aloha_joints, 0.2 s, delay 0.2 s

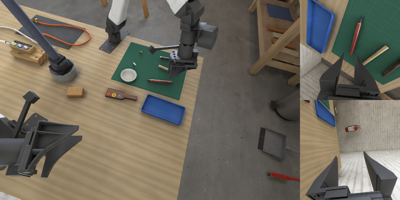R joints -15 -57 164 -3 45 78, 300 -209 183, 85 50 -18, 14 11 98, 75. L joints 6 20 98 51 76 33, 414 196 55, 16 -26 -95, -40 86 -30, 34. Camera 491 -244 585, -15 46 -87, 89 45 8
[0.113, 0.343, 1.707, 0.893, 1.332, 0.579, 0.45, -0.266, -0.991, 2.862, -0.048, 0.788, 1.365, 1.00]

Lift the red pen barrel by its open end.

[0.120, 0.365, 1.757, 0.811, 1.338, 0.578, 0.38, -0.266, -0.991, 2.862, -0.048, 0.788, 1.365, 1.00]
